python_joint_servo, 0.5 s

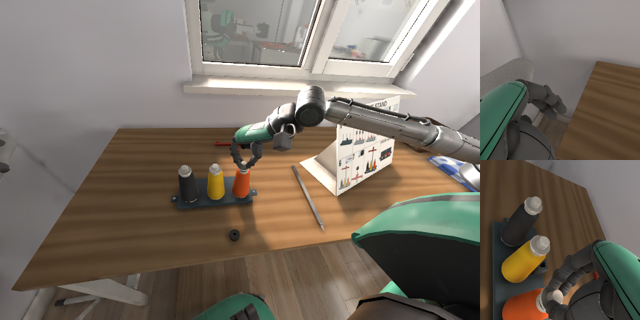R joints 67 88 -53 135 84 -56 11, 429 -221 158, 1 0 -100, 80 60 1, 10, tips 14 33 124, 23 57 124, 6 59 126, -10 42 56, -22 42 51. L joints 101 79 -75 127 68 -67 86, 522 224 257, 21 -43 -88, -91 -41 -1, 58, tips 15 -10 125, 24 -83 126, 6 -83 126, -10 -40 66, -22 -40 59. Torso joints 186. Base. Head -28 34. Camera 164 -41 475, 61 -38 -69, -45 -89 9
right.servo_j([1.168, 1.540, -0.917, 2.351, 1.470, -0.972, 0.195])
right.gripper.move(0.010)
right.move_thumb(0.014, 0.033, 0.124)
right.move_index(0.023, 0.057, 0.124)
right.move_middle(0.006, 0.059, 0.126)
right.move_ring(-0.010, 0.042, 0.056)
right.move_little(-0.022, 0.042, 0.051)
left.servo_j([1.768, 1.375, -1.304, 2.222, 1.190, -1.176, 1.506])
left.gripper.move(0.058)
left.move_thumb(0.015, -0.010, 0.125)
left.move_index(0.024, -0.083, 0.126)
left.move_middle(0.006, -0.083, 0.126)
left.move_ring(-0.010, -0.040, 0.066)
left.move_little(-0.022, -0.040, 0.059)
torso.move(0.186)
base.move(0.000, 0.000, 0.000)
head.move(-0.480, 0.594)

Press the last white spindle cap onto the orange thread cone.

right.servo_j([1.146, 1.537, -0.933, 2.346, 1.442, -0.947, 0.194])
right.gripper.move(0.000)
right.move_thumb(0.014, 0.044, 0.121)
right.move_index(0.022, 0.055, 0.124)
right.move_middle(0.006, 0.052, 0.123)
right.move_ring(-0.010, 0.043, 0.056)
left.servo_j([1.768, 1.371, -1.305, 2.218, 1.189, -1.177, 1.506])
left.move_thumb(0.015, -0.009, 0.125)
left.move_middle(0.006, -0.082, 0.126)
left.move_little(-0.021, -0.040, 0.059)
